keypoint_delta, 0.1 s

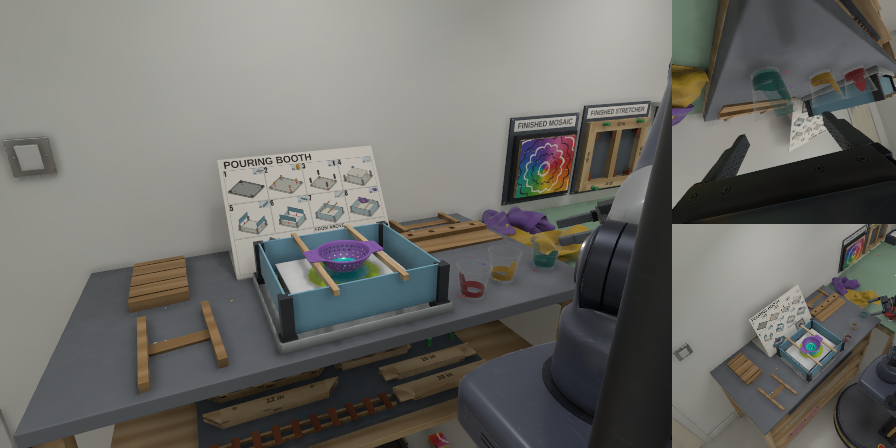R 511 346 864, -84 38 39, -42 0 -91, 106. Base. Camera 443, -1 34 94, 100 4 0

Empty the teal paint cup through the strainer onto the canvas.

R510459475500499504497499496 B500500500
